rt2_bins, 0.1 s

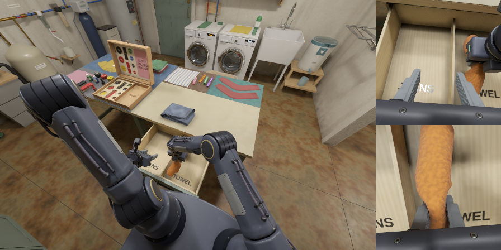R 377 246 743, 9 0 -100, 0 -100 0, 22. L 285 368 887, 66 0 -75, 1 -100 0, 56. Base. Head 24 50. Camera 43 34 1564, 59 26 -77, 41 -91 0

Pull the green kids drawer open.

0 128 132 121 128 128 128 207 128 128 128 128 128 128 125 128 128 128 128 128
